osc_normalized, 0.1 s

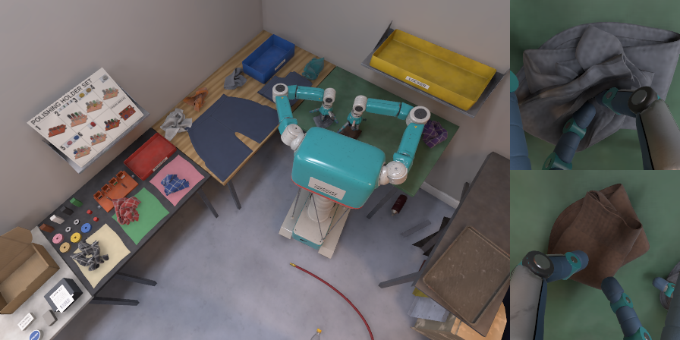R 359 10 899, 0 -1 -100, 60 80 0, 20, tips 0 -17 123, 95 0 110, 0 17 123, -95 0 110. L 410 196 827, 0 1 -100, -100 2 0, 5, tips 0 10 123, 90 0 114, 0 -9 122, -96 0 108. Base. Camera -753 -31 2350, 37 27 -89, 46 -89 -8

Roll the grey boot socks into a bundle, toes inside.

[0.000, 0.000, 0.000, 0.000, 0.000, 0.000, 0.67, 0.000, 0.000, 0.000, 0.000, 0.000, 0.000, 0.000, 0.000, 0.000, 0.000, 0.000, 0.000, -0.007, -0.001, 0.040, 0.000, 0.002, -0.029, 0.33, 0.000, 0.020, 0.000, 0.000, 0.000, 0.000, 0.000, -0.011, -0.002, 0.000, 0.000, 0.000, 0.000, 0.000, 0.000]
